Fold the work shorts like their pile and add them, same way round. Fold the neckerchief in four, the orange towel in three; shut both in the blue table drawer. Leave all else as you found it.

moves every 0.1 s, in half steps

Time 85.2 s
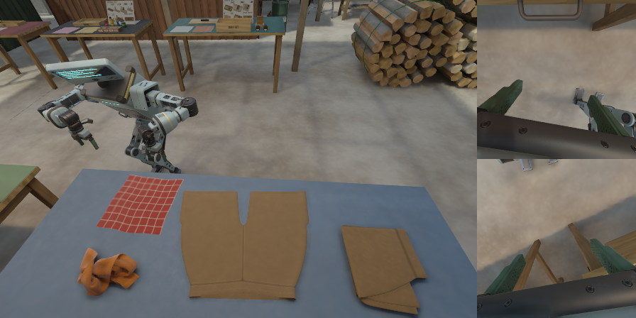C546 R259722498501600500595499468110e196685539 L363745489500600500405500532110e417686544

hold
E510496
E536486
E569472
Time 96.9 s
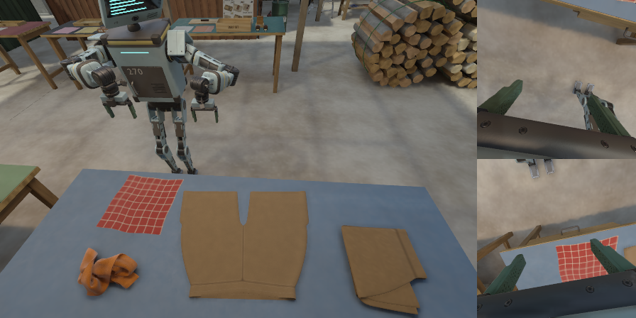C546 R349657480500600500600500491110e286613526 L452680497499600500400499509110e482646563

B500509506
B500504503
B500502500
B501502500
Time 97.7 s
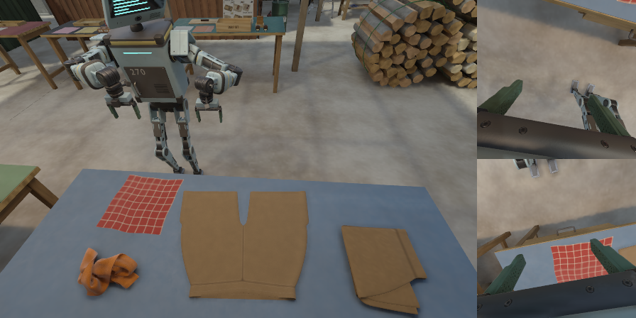C546 R354657479501600500600499492110e292613524 L457680496500600500400500508110e487646563

B504513500
B505515500
B506517500
B506518500
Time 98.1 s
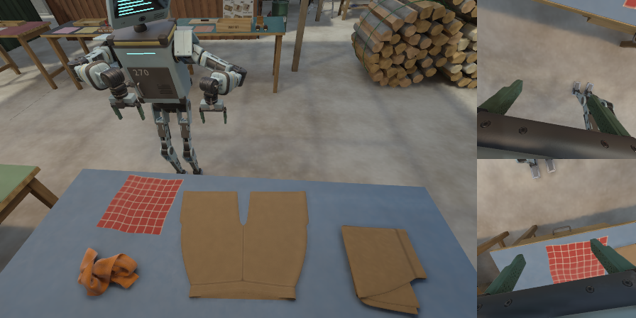C546 R361657476501600500600499492110e298613521 L464680493500600500400500508110e493646560

B507520500
B507522500
B508524500
B509526501
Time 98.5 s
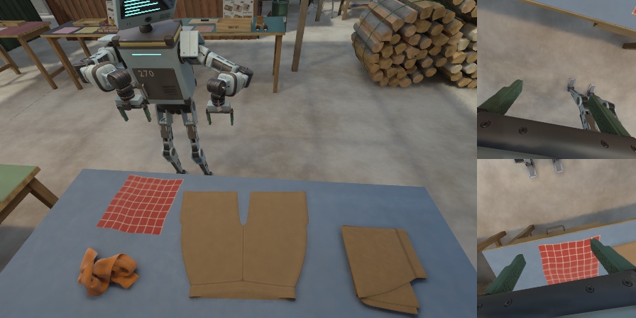C546 R370657472501600500600499492110e307613517 L473680489500600500400500508110e502646556

B509527501
B510529500
B510530500
B511532500
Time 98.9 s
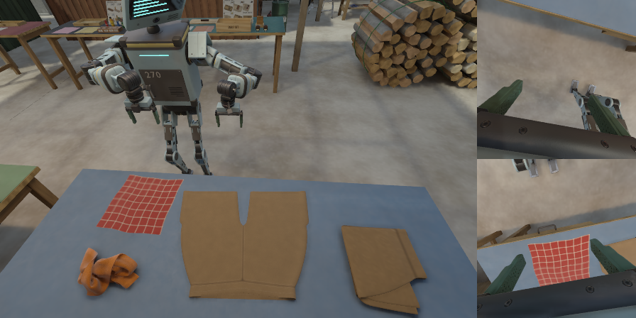C546 R381657467501600500600499492110e320613512 L484680485500600500400500508110e515646551

R500500500 B511533500
B511534500
B512535500
B513536500
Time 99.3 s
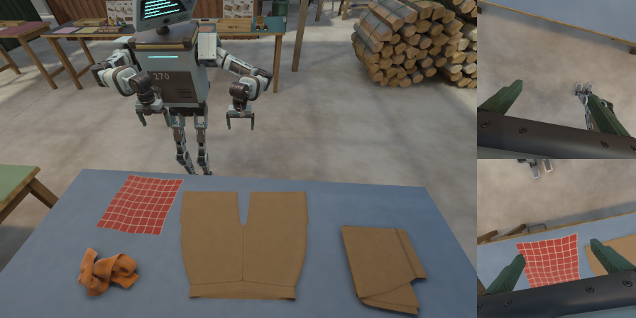C546 R398657460501600500600499492110e334613506 L501680478500600500400500508110e529646545

B513537500
B512538500
B513539501
B513539501
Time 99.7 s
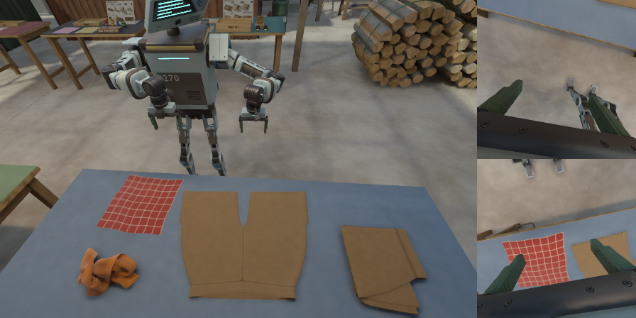C546 R412657454501600500600499492110e350613499 L515680472499600500400500508110e545646538

B513539500
B514540500
B514541500
B514541500
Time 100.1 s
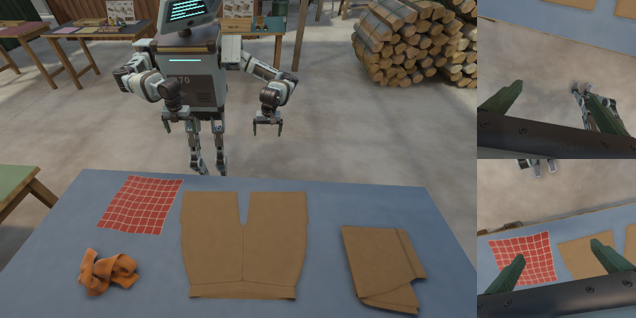C546 R431657446501600500600499493110e367613491 L534680463499600500400500508110e562646531

B513540500
B513540500
B514540500
B514540500
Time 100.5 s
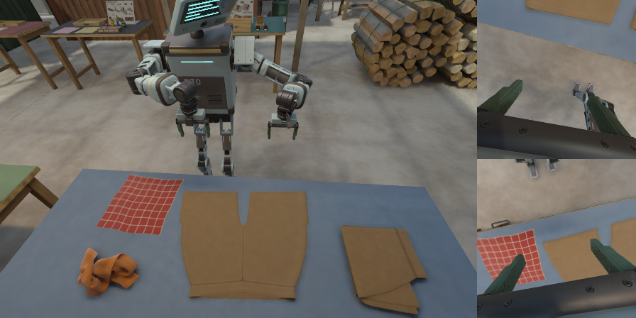C546 R448657439501600500600499493110e384613484 L551680456499600500400500508110e579646524

B513540501
B513539501
B513538500
B513538500
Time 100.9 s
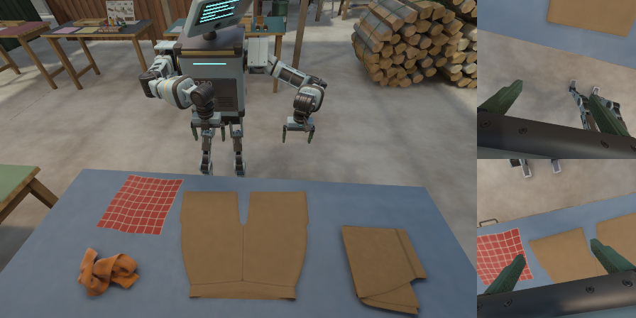C546 R465657432501600500600499493110e401613477 L568680449499600500400499508110e596646517

B513537500
B512536500
B511535500
B511534500
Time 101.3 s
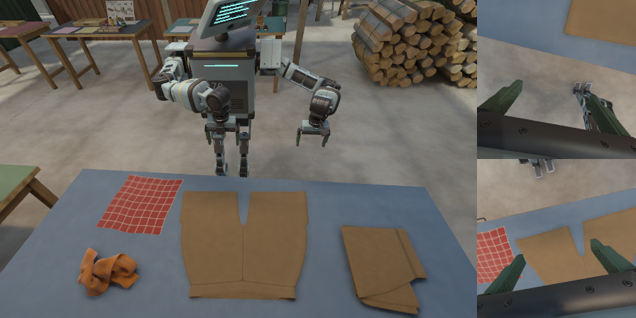C546 R480657425501600500600499493110e417613470 L584680443499600500400499508110e612646511

B511532500
B511531500
B510530500
B510528501
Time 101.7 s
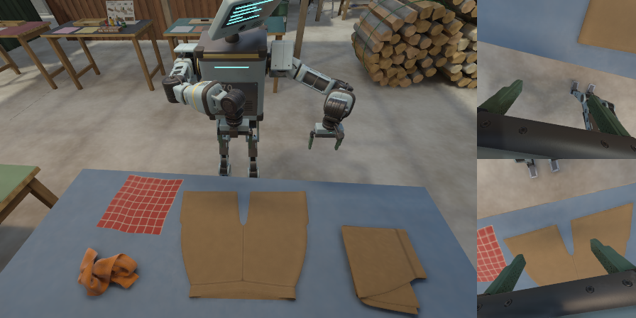C546 R494657419501600500600499493110e430613465 L597680437499600500400499508110e625646505

B509526501
B508525500
B508524500
B508522500
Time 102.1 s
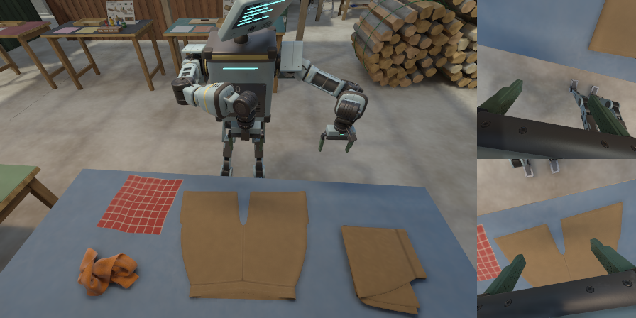C546 R504657415501600500600499493110e441613460 L607680433499600500400499507110e636646500

B507519500
B506517500
B505516500
B504514500
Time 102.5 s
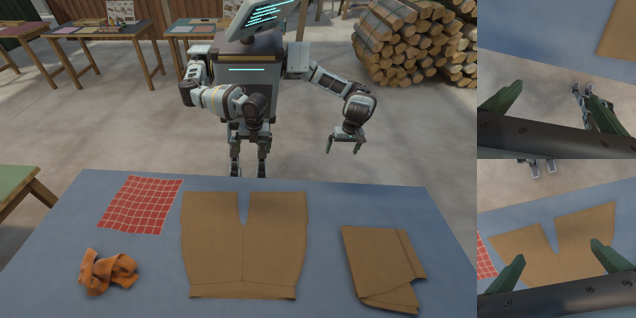C546 R511657412501600500600499493110e449613456 L614680430499600500400499507110e643646497

B504512500
B504510500
B503508500
B502506500
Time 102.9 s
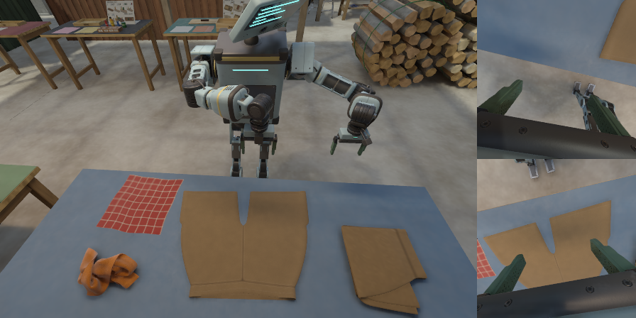C546 R515657410501600500600499493110e453613455 L618680428499600500400499507110e648646495

B501504500
hold
hold
hold
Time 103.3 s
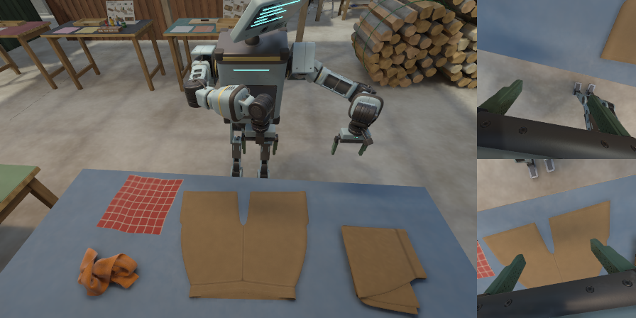C546 R516657410501600500600499493110e454613454 L619680428499600500400499507110e649646495

E494500
E472502
E440504
E407506
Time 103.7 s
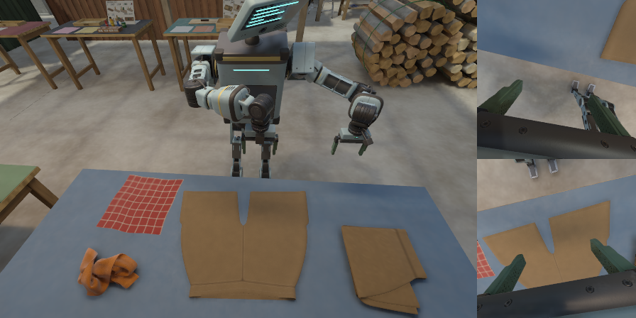C546 R516657410501600500600499493110e454613454 L619680428499600500400499507110e649646495

E382507
E372508
E379507
E402506
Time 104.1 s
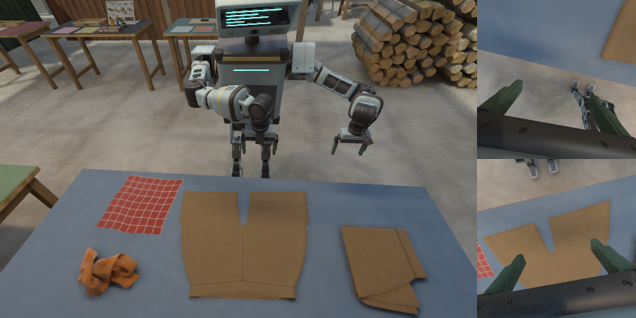C546 R516657410501600500600499493110e454613454 L619680428499600500400499507110e649646495

E437504
hold
hold
hold
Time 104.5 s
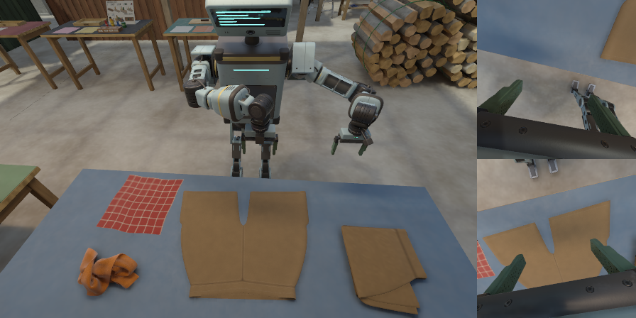C546 R516657410501600500600499493110e454613454 L619680428499600500400499507110e649646495

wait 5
R500498500
hold
L500498500
Re495504493 Le504504498
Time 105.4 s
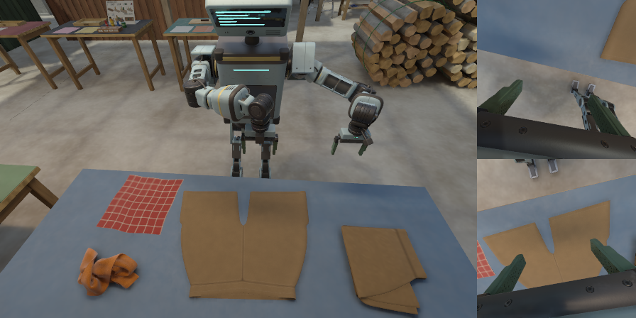C546 R516657410501600500600499493110e454613454 L619680428499600500400499507110e649646495

hold
hold
Re495502495 Le504502499
L500502502
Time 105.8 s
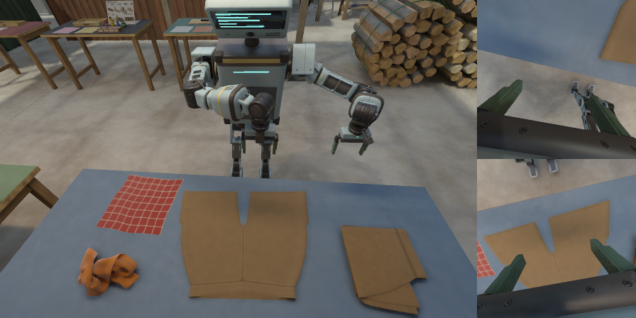C546 R516656410501600500600499493110e453613453 L619680428500600499400500507110e649647494

Re494512487 Le505510495
hold
Re495514489 Le503510496
Re495508491 Le503508496
